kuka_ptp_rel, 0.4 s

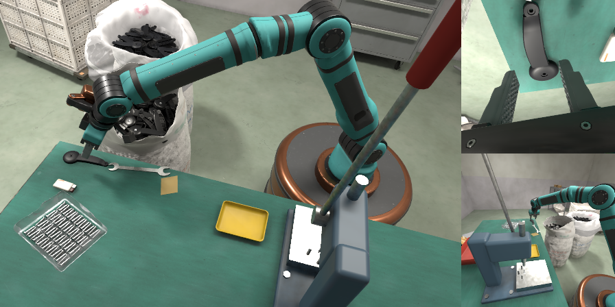R joints 60 30 80 -13 47 31, 512 -842 60, 5 -42 -91, 99 11 0, 46. Camera 1132 -366 846, -68 -8 -73, -23 97 11

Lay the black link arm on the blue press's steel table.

PTP_REL {A1 0.26, A2 1.24, A3 -0.13, A4 -0.16, A5 -1.10, A6 0.26}
